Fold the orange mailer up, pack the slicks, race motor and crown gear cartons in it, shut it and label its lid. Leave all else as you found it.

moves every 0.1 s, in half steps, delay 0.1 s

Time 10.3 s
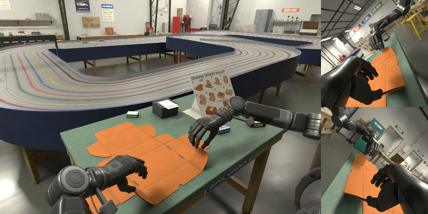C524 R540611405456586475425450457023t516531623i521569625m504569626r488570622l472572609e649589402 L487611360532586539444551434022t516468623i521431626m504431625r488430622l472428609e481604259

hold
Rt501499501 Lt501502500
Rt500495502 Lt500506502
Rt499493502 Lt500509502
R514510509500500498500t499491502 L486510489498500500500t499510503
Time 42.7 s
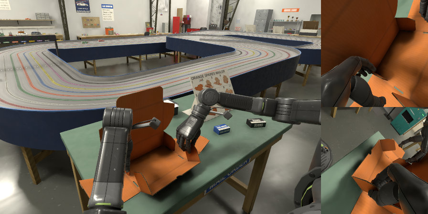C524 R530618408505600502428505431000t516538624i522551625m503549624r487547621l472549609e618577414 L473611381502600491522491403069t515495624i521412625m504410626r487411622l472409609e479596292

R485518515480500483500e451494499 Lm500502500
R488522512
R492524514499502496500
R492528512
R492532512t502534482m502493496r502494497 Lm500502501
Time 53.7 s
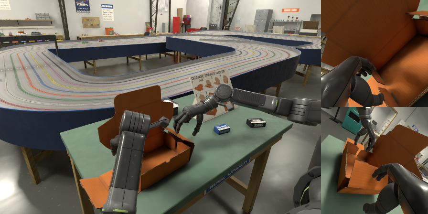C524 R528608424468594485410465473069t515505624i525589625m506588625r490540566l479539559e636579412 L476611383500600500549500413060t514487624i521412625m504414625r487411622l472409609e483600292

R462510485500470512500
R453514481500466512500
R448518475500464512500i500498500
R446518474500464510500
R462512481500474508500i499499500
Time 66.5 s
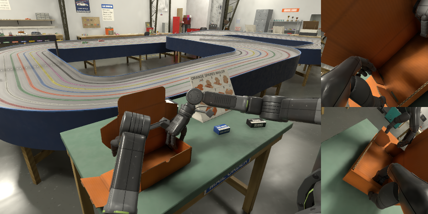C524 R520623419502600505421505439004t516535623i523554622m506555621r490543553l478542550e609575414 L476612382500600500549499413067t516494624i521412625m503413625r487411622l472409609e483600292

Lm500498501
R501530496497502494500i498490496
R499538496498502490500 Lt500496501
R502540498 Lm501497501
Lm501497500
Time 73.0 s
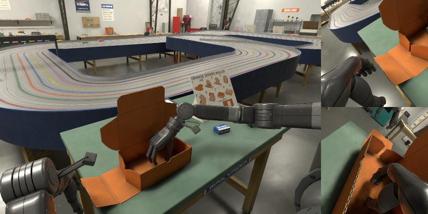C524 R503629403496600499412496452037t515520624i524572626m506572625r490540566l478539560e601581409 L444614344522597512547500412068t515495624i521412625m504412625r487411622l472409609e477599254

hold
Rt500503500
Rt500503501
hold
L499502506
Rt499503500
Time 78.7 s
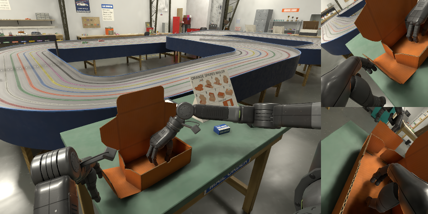C524 R503629403496600499412496452036t515521624i524572626m506572625r490540566l478539560e601581409 L457612357518598511524506403068t515495624i524412625m506411625r491460566l478461559e477600263

L525480534512538510500
L525482532512538510500
L522488530512534508500i501499500
L519496527511530506500i501497500
L518498527513528504500
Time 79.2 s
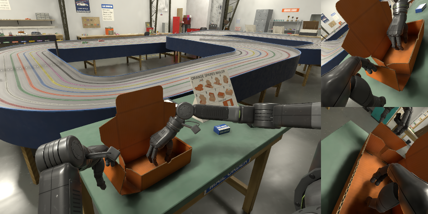C524 R503629403496600499412496452036t515521624i524572626m506572625r490540566l478539560e601581409 L463608365513598517491518402067t515495624i523414625m506411625r491460566l478461559e476599269

L517500525513528504500i501496500
L517500525513526504500i501496500
Rt499506499 L515502524511526504500
L513502526513526502500i499500500
L513504526512526500500i499501500
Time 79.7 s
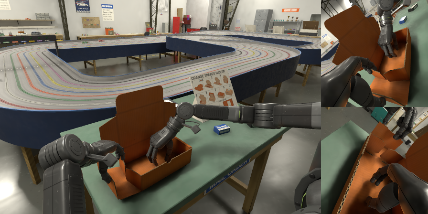C524 R503629403496600499412496452035t515522624i524572626m506572625r490540566l478539560e601581409 L466608371515596523470527409070t514496624i524410625m506412625r491460566l478461559e477599274

Rt499505500 L515506526512526498500t501498500
L515506526512526498500i500501500
L516506528512528498500t501497500
Rt498505500 L516508530511528496500t500496501
L521512537511530496500
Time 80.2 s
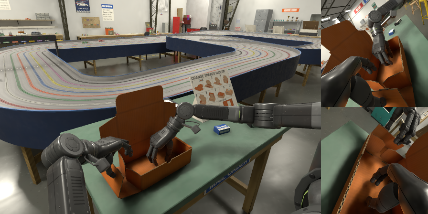C524 R503629403496600499412496452036t515521624i524572626m506572625r490540566l478539560e601581409 L471609377523593529450537422070t516497624i524411625m506412625r491460566l478461559e478599282

L529518543511534496500
L536518548513538495500t500495500
L533518546511534494500
L522512530507522497500
Lt499498500
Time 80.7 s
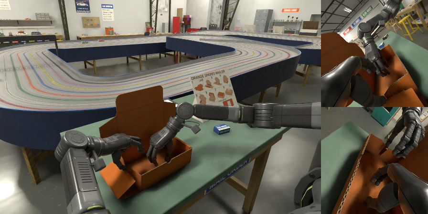C524 R503629403496600499412496452035t515522624i524572626m506572625r490540566l478539560e601581409 L479613387535589529432545442066t516492625i524411625m506412625r491460566l478461559e480595297

hold
Lt498500500
Lt498501500
Lt498502500
hold
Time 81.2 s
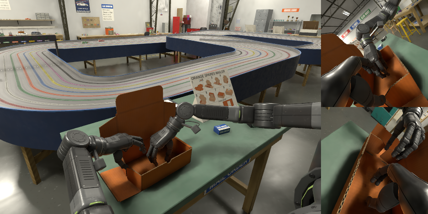C524 R503629403496600499412496452035t515522624i524572626m506572625r490540566l478539560e601581409 L479613387535589529432545442066t516493625i524411625m506412625r491460566l478461559e481595297

L496502501t498502500
Lt498502500
Rt497504500
hold
Lt498501499
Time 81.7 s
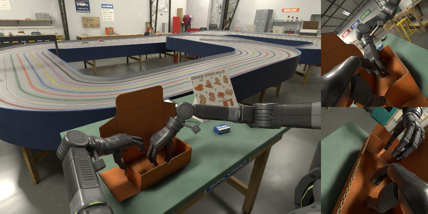C524 R503629403496600499412496452035t515522624i524572626m506572625r490540566l478539560e601581409 L478613387535589529432545442068t515495625i524411625m506412625r491460566l478461559e480595297

hold
L491486496500498500500t499496500i500505500m500506500
L479458484498496500500t500490500i500511500m500511500
L475450478494486499500t500487500i500512500m500512500
L482466483490474500500t500499500i500501500m501500500
L492488489488466500500t500490499i500504499m500504499l500500499
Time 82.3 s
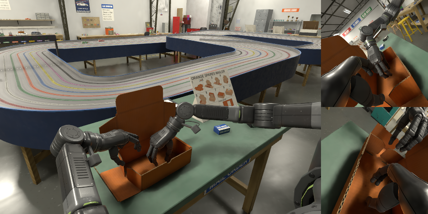C524 R503629403496600499412496452036t515521624i524572626m506572625r490540566l478539560e601581409 L475606384532590529436544437048t515485624i524422625m506423625r491460566l478461559e478595293

L492494491486464501500t499500500i500503500m500502500l501500500
L493498493486464501500t500496500i500505500m500505500r500500501
L493498493486462501500t501493499i500504500m500503500r499500500
L493500493486462501500t502478495i499510498m500509497r499500498l500500498
L493500493486462501500t500498500i500502500m500501500r499500500l499500500
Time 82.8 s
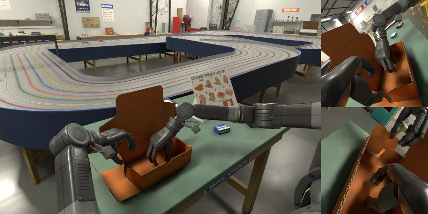C524 R503629403496600499412496452036t515521624i524572626m506572625r490540566l478539560e601581409 L473605381522594527460534415037t515478624i524426625m506426625r490460566l479461559e478598284

L493502493486464501500t499506501i500497500m500498501r500500501l500500501
L493502493486464501500i501495501e505510485
Rt498504500 L493504495486462501500t500506501
L495508497486462501500
L493508497486462501500
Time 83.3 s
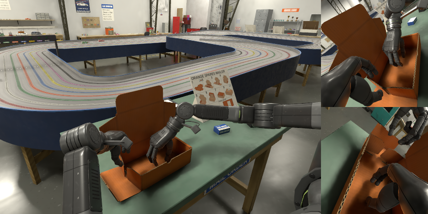C524 R503629403496600499412496452036t515521624i524572626m506572625r490540566l478539560e601581409 L471605379514597521491523403039t515480624i524426625m506426625r490460566l479461560e478600280

L493508495486464501500
L493506495486464501500
L493506495487462498500
L493508495489462496500
L491508496491462496500
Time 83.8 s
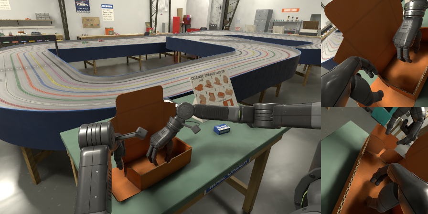C524 R503629403496600499412496452036t515521625i524572626m506572625r490540566l478539560e601581409 L469607377509599514523511403040t515481624i524426625m506426625r490460566l479461560e480601281

L491508496495462495500
Rt499503499 L493510497497460493500
L496514501497460493500
L499514504495462493500
Rt499503500 L499516506495462493500
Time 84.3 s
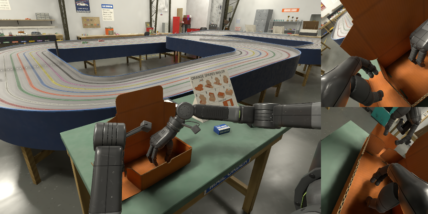C524 R503629403496600499412496452036t515521624i524572626m506572625r490540566l478539560e601581409 L468610377510599513555505417040t515481624i524426625m506426625r490460566l479461560e484604283

L499516506495462493500
L501528506497470494500
Rt498503501 L503548506497484496500
L514550511
L527528521
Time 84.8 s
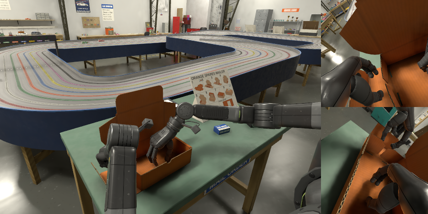C524 R503629403496600499412496452036t515521624i524572626m506572625r490540566l478539560e601581409 L469619378512598512574499432040t515481624i524426625m506426625r490460566l479461560e489608286

L539506531
L541498535
L534500528
L517500515
Rt499503500 L486496492i500499500
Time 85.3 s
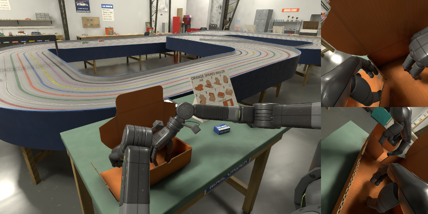C524 R503629403496600499412496452036t515521624i524572626m506572625r490540566l478539560e601581409 L477620385512598512573499432040t515481624i524426625m506426625r490460566l479461560e493609292

L450488465
L441488457
Rt499503501 L462492473
L491498494500500500500
hold
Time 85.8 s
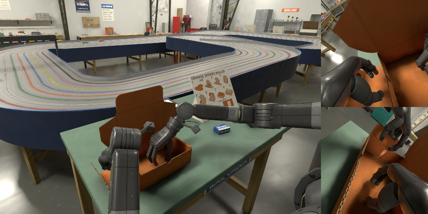C524 R503629403496600499412496452036t515521625i524572626m506572625r490540566l478539560e601581409 L469618378512598513573500432041t515481624i524425625m506426625r490460566l479461560e489608286

hold
Rt499503500
hold
L491482494502500498500t500506500i500495500m500494500
Rt499502499 L476450480504500497500t500511500i500489500m500488500
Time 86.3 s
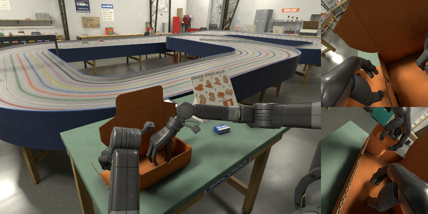C524 R503629403496600499412496452035t516522625i524572626m506572625r490540566l478539560e601581409 L469617378512598513573500432043t515482624i524424625m506424625r490460566l479461560e489607286

L465434464507504495500t500513500i500487500m500487500
L460444451508514490500
L460466441508524486500
L461484434509528486500
L462498432511530486500
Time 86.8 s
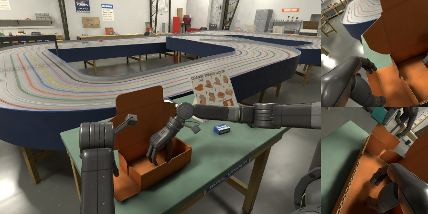C524 R503629403496600499412496452036t516521624i524572626m506572625r490540566l478539560e601581409 L459605363524595518561499421068t515495624i524412625m506412625r490460566l479461560e482604276

L463510434511530484500
L465530446511526482500
L468556459512518479500
L484580479511510482500
L502592500
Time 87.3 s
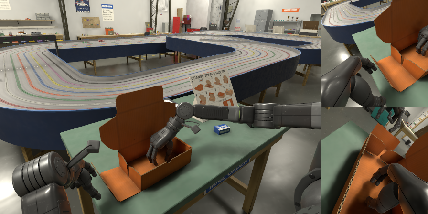C524 R503629403496600499412496452036t515521624i524572626m506572625r490540566l478539560e601581409 L454617353541588522547500412068t515495624i524411625m506412625r490460566l479461560e483606263

L521576516501500496500
L529540525
Rt499504501 L532498528497504507500
L528462527493512518500
L521448524492518522500
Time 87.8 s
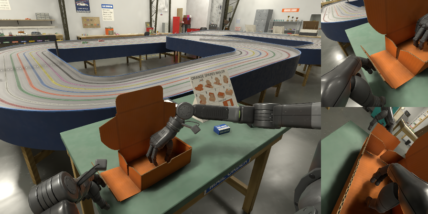C524 R503629403496600499412496452036t515521625i524572626m506572625r490540566l478539560e601581409 L460622358538591519544500410068t515495624i523412625m506412625r490460566l479461560e487609265

L514458520498524521500
L511472516502528520500
L509478515505530517500
L509478517505530517500
Rt500504499 L507478517505528517500
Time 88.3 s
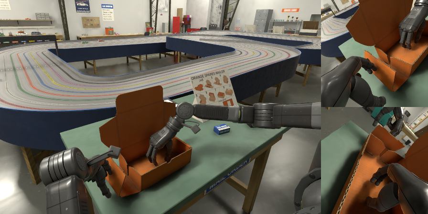C524 R503629403496600499412496452036t515521625i524572626m506572625r490540566l478539560e601581409 L462614361525596513522507403068t515495624i523412625m506412625r490460566l479461560e482605269

L510480518507530517500
L510484520513532514500
L510488522514534511500
L510490522516536511500
L511490524516536511500
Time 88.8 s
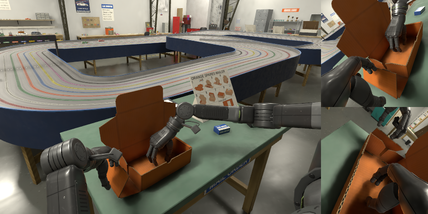C524 R503629403496600499412496452036t516521624i524572626m506572625r490540566l478539560e601581409 L465610367516597518488520403068t515495624i524412625m506412625r490460566l479461560e479602272

L512490522516536511500
L511492524516534509500
L513498524515530503500
L515502526512528498500
L515504526511526496500t500499500
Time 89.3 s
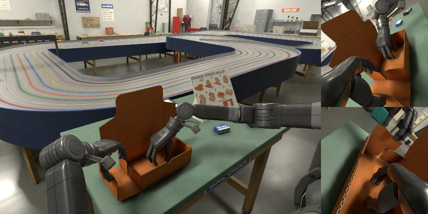C524 R503629403496600499412496452036t516521624i524572626m506572625r490540566l478539560e601581409 L468609372517595525464530412069t515496624i524412625m506412625r490460566l479461560e479601278

Rt499504501 L513504526512526498500
L516506528512526498500
L518508531511528496500
L526514540511532496500t500498500
L533516545511536496500
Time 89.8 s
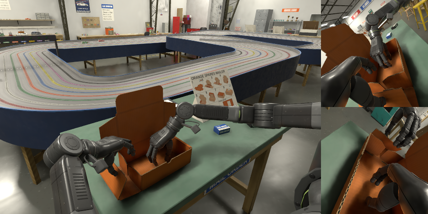C524 R503629403496600499412496452036t515521625i524572626m506572625r490540566l478539560e601581409 L473611381527592529442540429069t515496624i524411625m506412625r490460566l479461560e480599288

L536518550513538495500
L528514539511530496500
L514508520
Rt499503499 L503502506
L498500500500500500500
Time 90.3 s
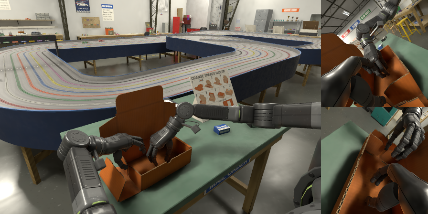C524 R503629403496600499412496452035t516522625i524572626m506572625r490540566l478539560e601581409 L479613387534589530432545442068t515494624i524411625m506412625r490460566l479461560e482596298

Lt500501500
hold
L500500500
hold
hold
hold
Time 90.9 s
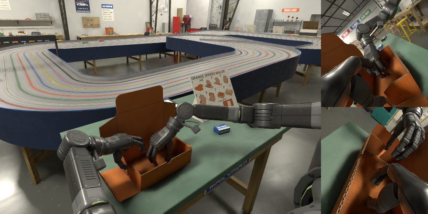C524 R503629403496600499412496452036t516521624i524572626m506572625r490540566l478539560e601581409 L478613387535589530432545442068t515495624i524411625m506412625r490460566l479461560e482596298

Lt500502500i499497500m500499500r500500501
Lt500508501i499492501m499494501r500501515l501502506
Rt498503501 Lt500514500i498486500m499488501r498488540l500498528
Lt500514499i498487499m498485500r495453553l497473546
Lt500509498i498492498m498488499r497441539l493444538
Lm499493499r499447514l493439514
Lr502476500l496461496
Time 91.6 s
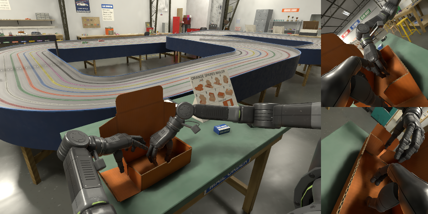C524 R503629403496600499412496452036t516521625i524572626m506572625r490540566l478539560e601581409 L478613387535589530432545442096t515511623i521396625m504395625r486412624l475423610e482596298

Lr501488498l499484494
Lt500501500l500494497
L496494499500500498500
L479460488505496493500
L460426471511492486500
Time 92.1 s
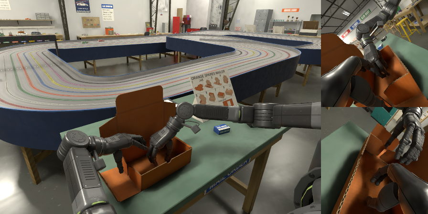C524 R503629403496600499412496452036t516521625i524572626m506572625r490540566l478539560e601581409 L478612387535589530433546442096t515513623i521397625m504394625r487394622l472396602e481595298

L438420453517492480500
Rt498502499 L423442442518494478500
L416486437520498476500
L421530440522500475500
Rt499503500 L448576461519500480500
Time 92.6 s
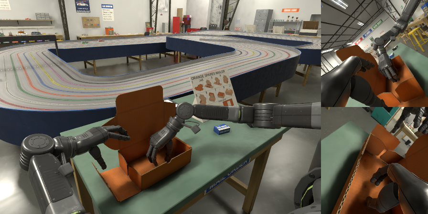C524 R503629403496600499412496452036t515521624i524572626m506572625r490540566l478539560e601581409 L460600373550573546447568450096t515512623i521397625m504393625r487393622l472395602e476593291

L477600484513500485500
L507592505508500490500
L521562516507500493500
L524532518
Rt499504501 L520512517
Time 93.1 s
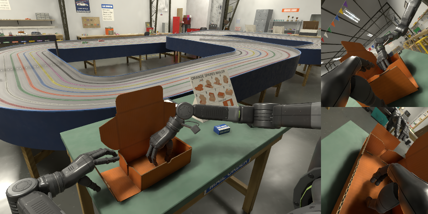C524 R503629403496600499412496452036t516521624i524572626m506572625r490540566l478539560e601581409 L460618372556564553453577456096t515512623i521397625m504393625r487393622l472395602e479595294

L515502513
L515498513
L514488511
L515476513
L520466517498500500500
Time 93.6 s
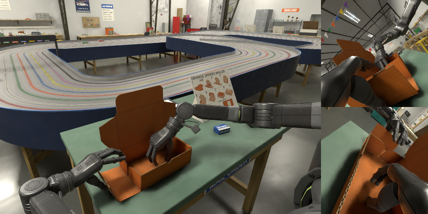C524 R503629403496600499412496452036t516521625i524572626m506572625r490540566l478539560e601581409 L464616376555565552453576456096t515515622i521397625m504393625r487393622l472395602e481597294

L527464521t501496501
L534464526498504502500t501494502
R506526499 L541466533496506503500t501490504
L548474538496504503500t502486506
R506526499496500503500t499505499 L553486543t502482507
